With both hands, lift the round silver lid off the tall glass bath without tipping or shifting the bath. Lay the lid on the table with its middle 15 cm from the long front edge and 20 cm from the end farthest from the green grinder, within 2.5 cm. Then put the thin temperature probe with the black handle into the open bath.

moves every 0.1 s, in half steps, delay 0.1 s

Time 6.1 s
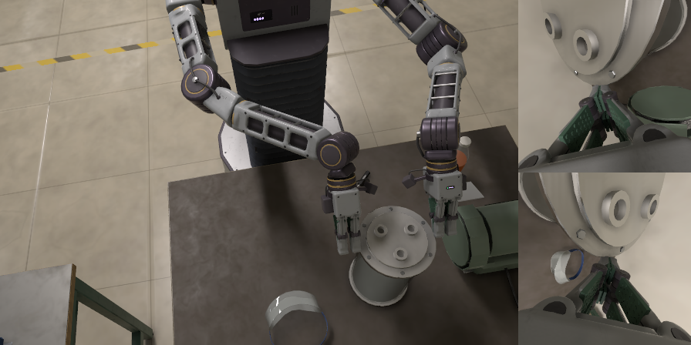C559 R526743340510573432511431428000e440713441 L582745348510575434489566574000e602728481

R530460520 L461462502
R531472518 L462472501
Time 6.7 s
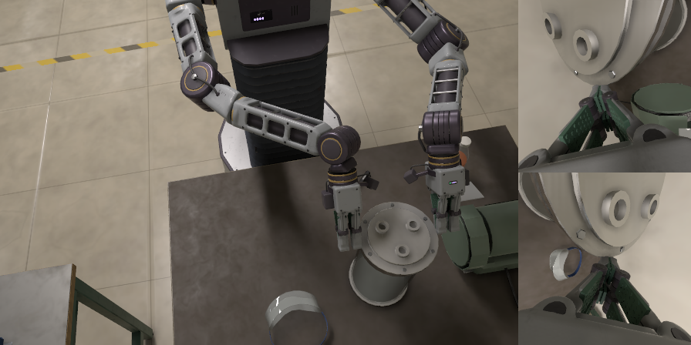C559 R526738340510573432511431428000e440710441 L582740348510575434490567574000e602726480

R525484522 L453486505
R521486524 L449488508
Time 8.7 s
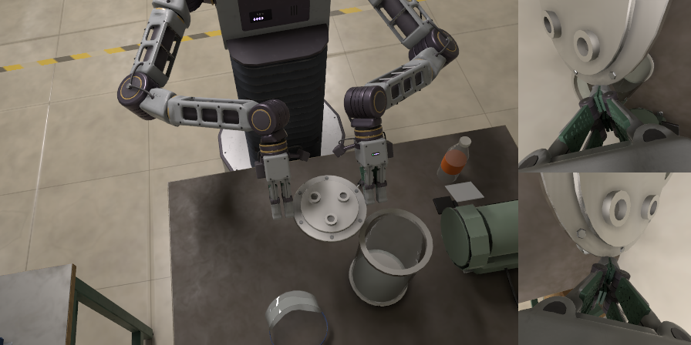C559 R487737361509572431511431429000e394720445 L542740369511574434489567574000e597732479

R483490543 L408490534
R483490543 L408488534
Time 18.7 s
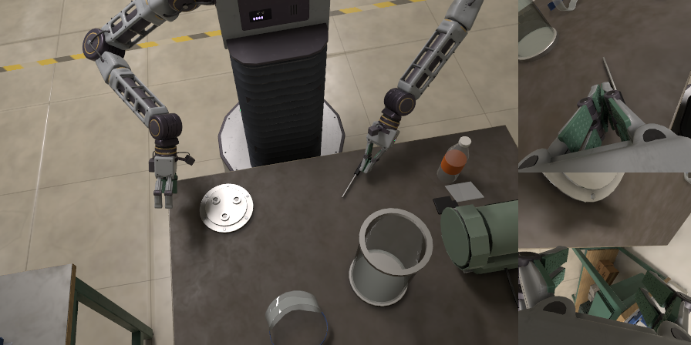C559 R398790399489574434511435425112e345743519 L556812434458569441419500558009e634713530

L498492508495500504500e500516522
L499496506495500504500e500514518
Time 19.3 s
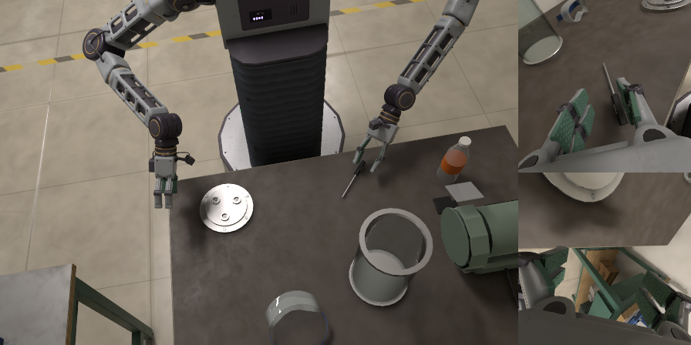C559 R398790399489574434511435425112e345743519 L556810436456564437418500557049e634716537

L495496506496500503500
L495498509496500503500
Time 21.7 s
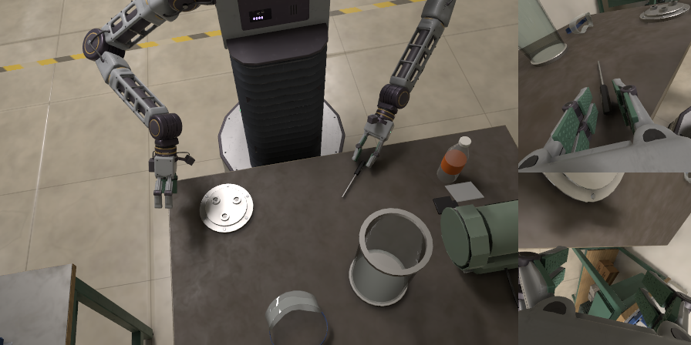C559 R398790399489574434511435425112e345743518 L555817444453550427416500554037e626736561

hold
hold
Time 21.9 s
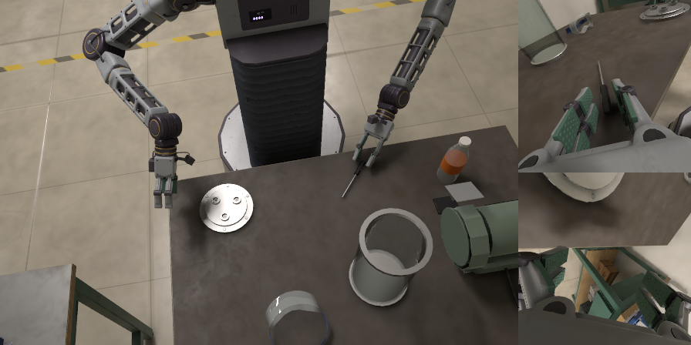C559 R398790399489574434511435425112e345743518 L555817444453550427416500554029e626736561

hold
hold
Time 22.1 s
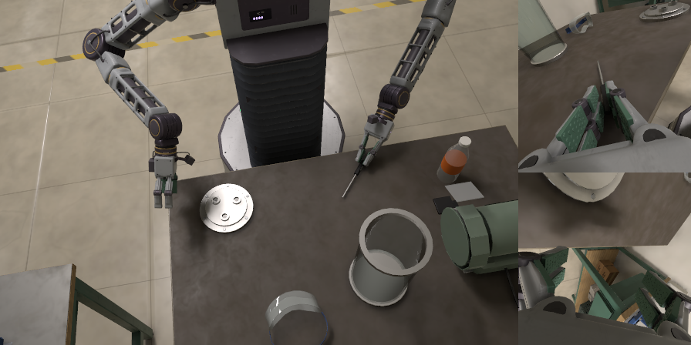C559 R398790399489574434511435425112e345743518 L555817444453550427416500554015e626736561

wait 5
L502498501
hold
hold
L504480506
L504458509e509474514
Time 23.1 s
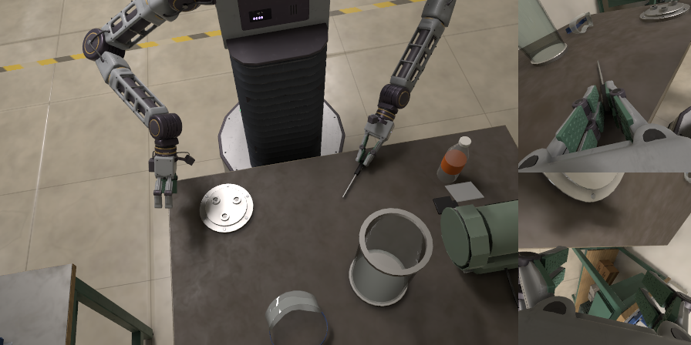C559 R398790399489574434511435425112e345743518 L555817444453550427416500554014e626736560

L506434510498502495500e511462517
L506422505495506488500e515452514
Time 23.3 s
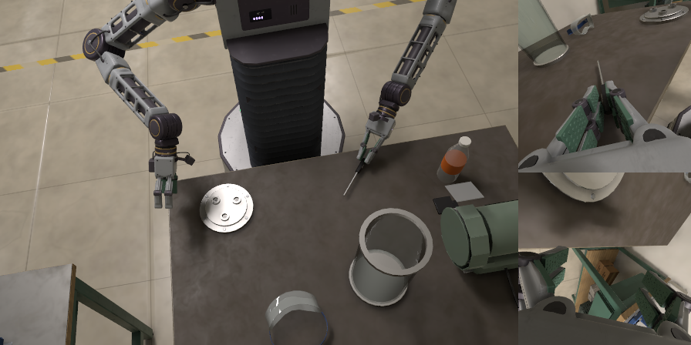C559 R398790399489574434511435425112e345743518 L556813445453550427416500554014e627733562

L503418495492510480500e515456501
L500418482490512472500e513466493
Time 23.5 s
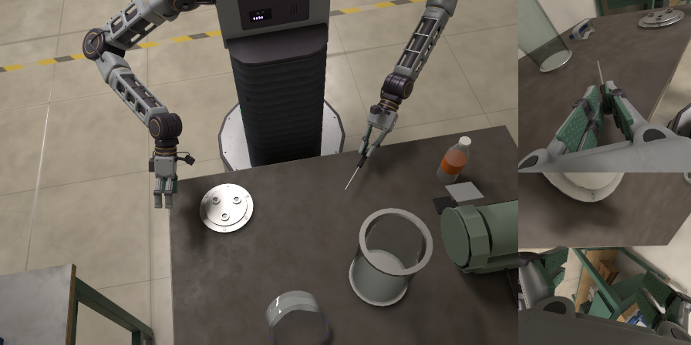C559 R398790399489574434511435425112e345743519 L557805445454551427417505556014e629728564

L498422472488514467500e513474484
L499424468488516467500e510478476
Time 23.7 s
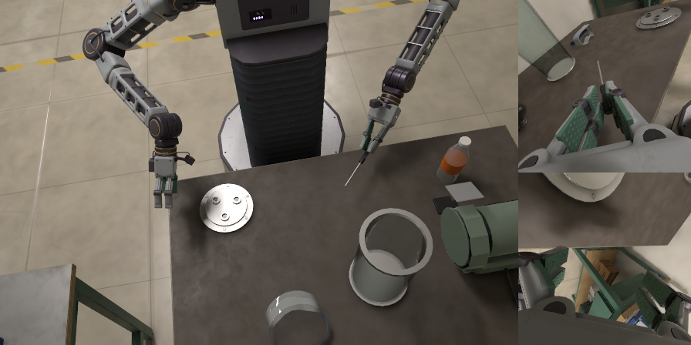C559 R398790399489574434511435425112e345743519 L557796443456554428421515559014e630724563

L499424466490516468500e515470467
L499424466490516468500e516466461
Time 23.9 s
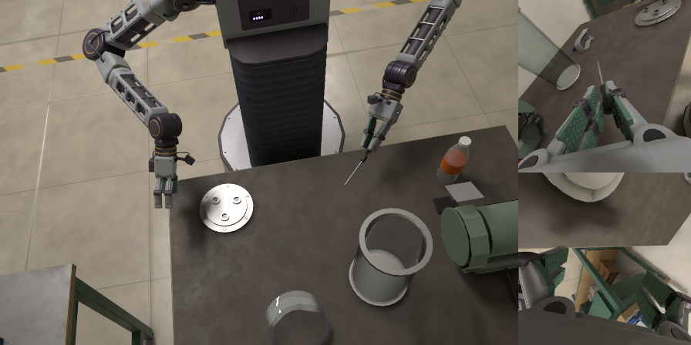C559 R398790399489574434511435425112e345743518 L557790440459555428425525562014e631721561

L500428469490514470500e509480469
L500430469490514472500e503500477
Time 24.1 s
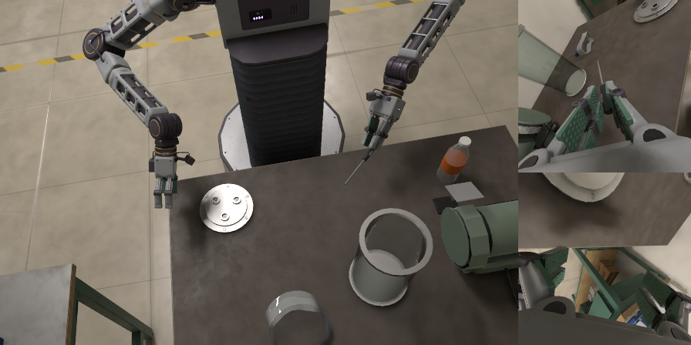C559 R398790399488574434511435425112e345743518 L557780435462558428435538566014e633717557

L501432471492514471500e499516479
L500436473492514471500e495532479
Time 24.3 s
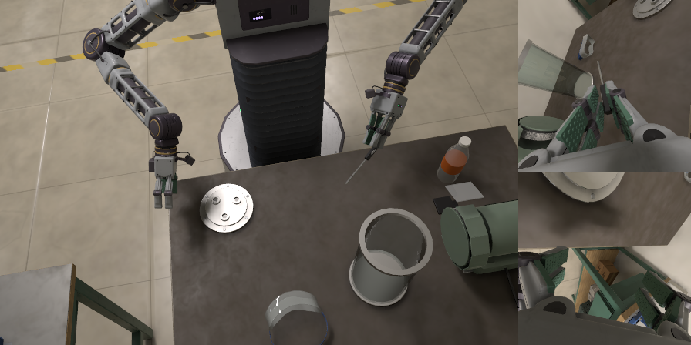C559 R398790399488574434511435425112e345743518 L557772432464560428443547568014e634717554

L498436472493516474500e489548477
L498434472494516472500e485560468
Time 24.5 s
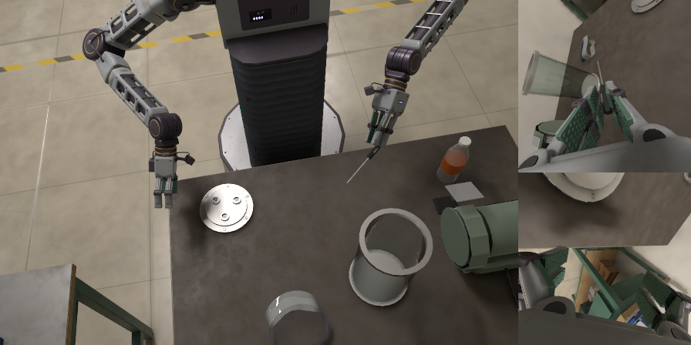C559 R398790399488574434511435425112e345743519 L557766428467562429453555569014e633719552

L499432470492516471500e481564459
L500432469492516471500e475564447
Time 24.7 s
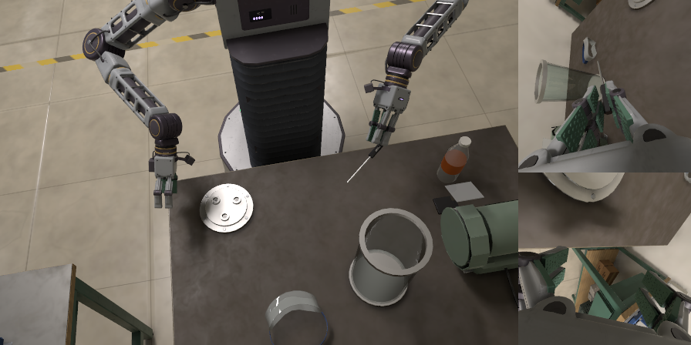C559 R398790399488574434511435425112e345743519 L557759425469564430463560571014e632725549

L500430469495518470500e472562436
L500428469495518470500e467556425
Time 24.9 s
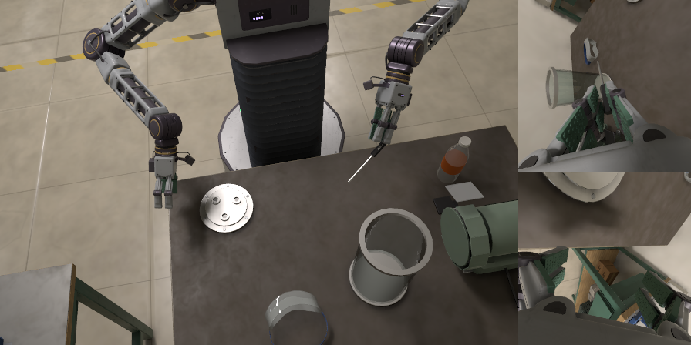C559 R398790399488574434511435425112e345743519 L557752422472565430475566571014e630732543

L499426466495518470500e463550414
L500428464496518469500e459540405
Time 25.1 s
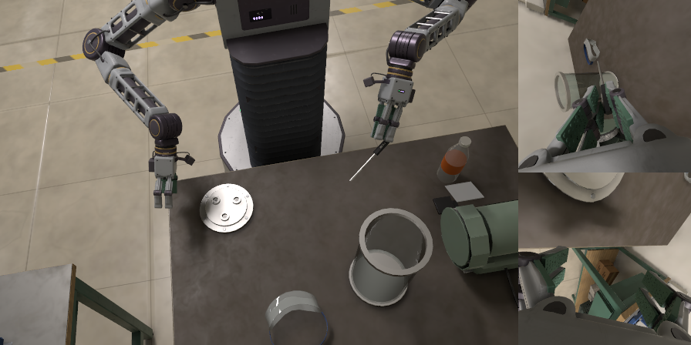C559 R398790399488574434511435425112e345743519 L557744418474568431488569572014e626738536

L499428463496520469500e458526402
L499432462495520470500e468500409
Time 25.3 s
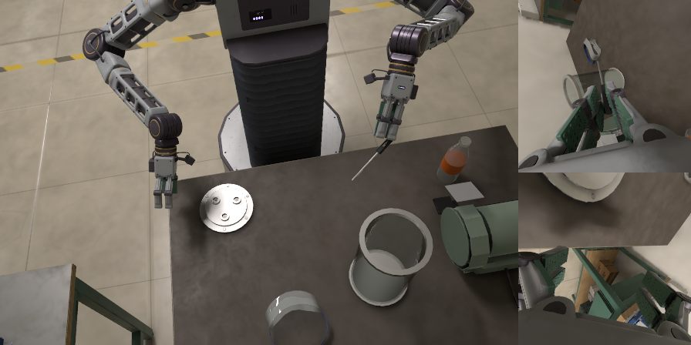C559 R398790399488574434511435425112e345743519 L557736414477570432501570571014e622743525

L500440460497518471500e479478418
L500442455498518472500
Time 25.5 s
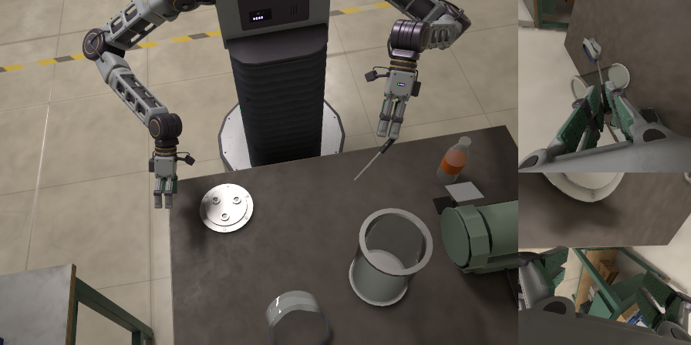C559 R398790399488574434511435425112e345743519 L556729409480571433515570570014e618743515

L499444450498518472500
L500448444497520471500
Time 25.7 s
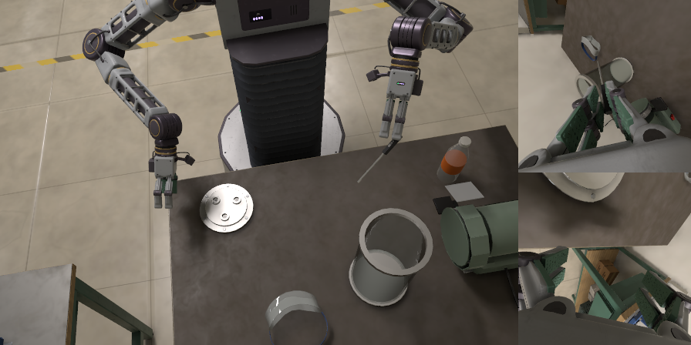C559 R398790399488574434511435425112e345743519 L556723404483573434527568568014e617739507

L498452438497522471500
L498456434498522472500
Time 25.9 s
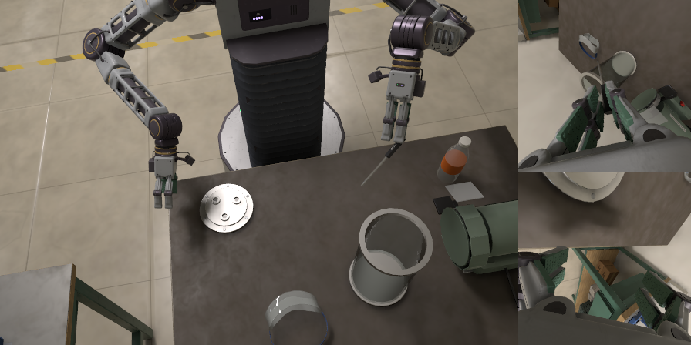C559 R398790399488574434511435425112e345743519 L556718398486575435540564565014e614734499

L500462430499522470500
L499470428499522470500e459462439
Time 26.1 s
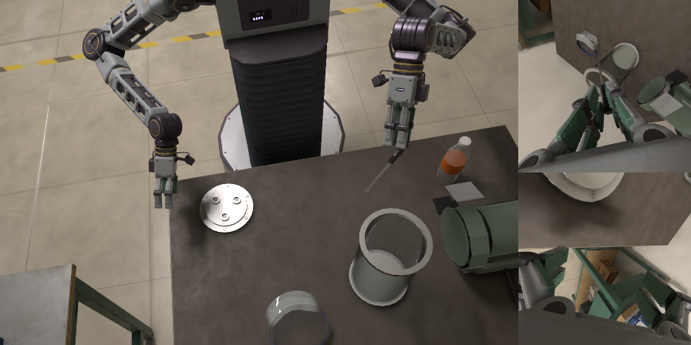C559 R398790399488574434511435425112e345743519 L556714392488576436549561562014e611729491

L500476426499522470500
L501482424501522471500
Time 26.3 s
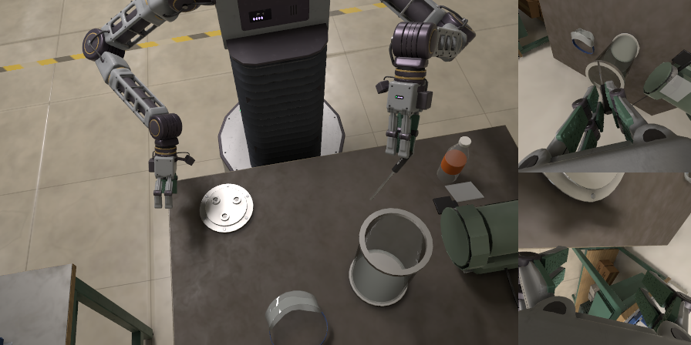C559 R398790399488574434511435425112e345743519 L556710382492578437564552557014e607724484

L499486423501524471500
L499490428500522473500
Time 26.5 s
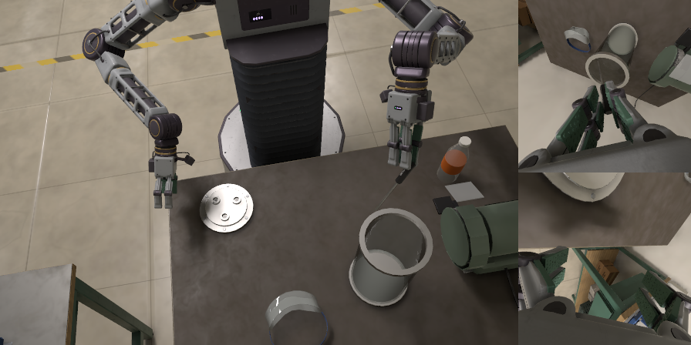C559 R398790399488574434511435425112e345743519 L556708373495579439574544551014e603719479

L501494433501520476500
L502494447500516482500
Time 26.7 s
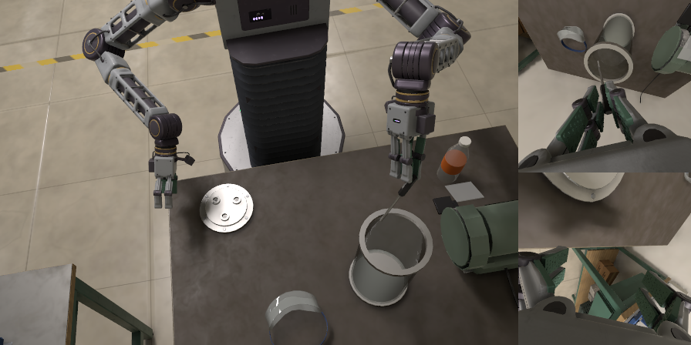C559 R397790399488574434511435425112e345743519 L555707365498580440582535545014e598714474

L500496464500512487500
L501498480499506493500
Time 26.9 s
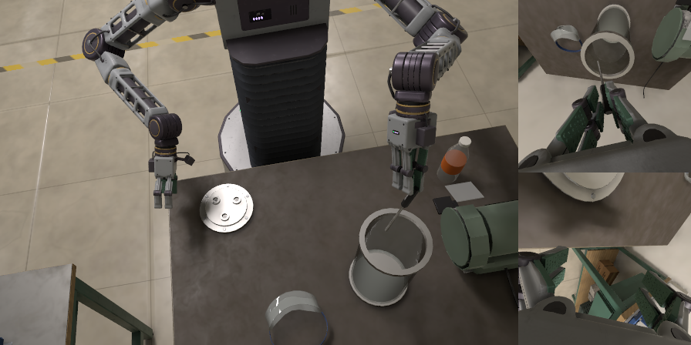C559 R397790399489574434511435425112e345743519 L555707358501581441588528540014e595710470

hold
L504498502
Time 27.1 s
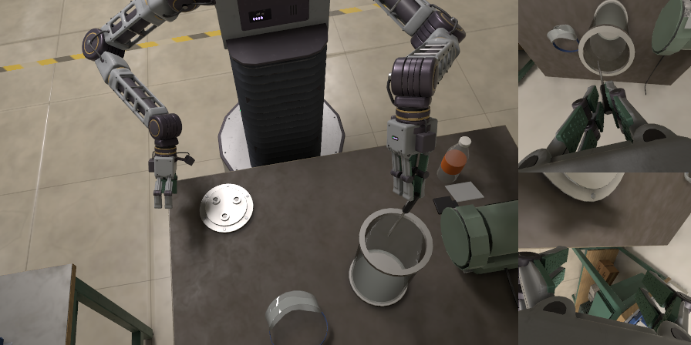C559 R397790399489574434511435425112e345743519 L555707356502581442589525537014e593709469

hold
hold
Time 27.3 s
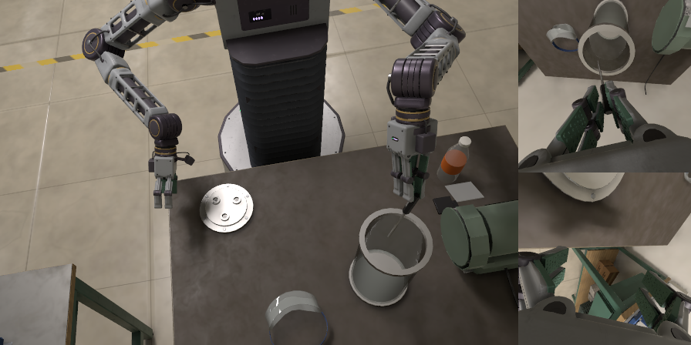C559 R397790399489574434511435425112e345743519 L555707356502581441589525537014e593709469

hold
L500516496504500500500
